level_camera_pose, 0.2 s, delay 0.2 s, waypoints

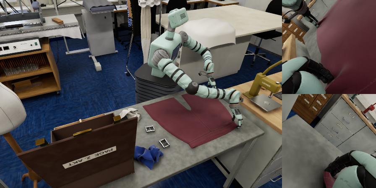R 633 921 861, 0 100 1, 15 1 -99, 44, tips 12 13 105, 18 67 106, 3 73 105. L 580 920 1246, 0 100 0, -34 0 94, 35, tips 13 -20 106, 18 -65 106, 3 -70 105. Base. Camera 935, -1 61 80, 100 2 0
R658730465500600501515501401044t500500500i500500500m500500500 L645730561500600500466500594035t500500500i500500500m500500500 B500500500

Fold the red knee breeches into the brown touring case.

R658731466499600501516501401005t502520495i500487497m500487499 L645731560500600500466500594000t502484494i500516496m500514499 B500501500
